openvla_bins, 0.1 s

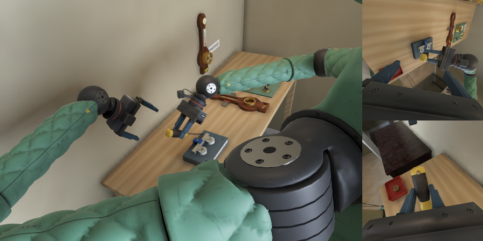R -11 48 1029, -53 85 9, -60 -45 66, 33. L -124 10 913, 60 31 73, 56 -82 -12, 110. Camera 848, -10 -79 -61

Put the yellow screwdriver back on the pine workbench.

141 135 128 134 125 118 1 125 125 121 121 123 134 255
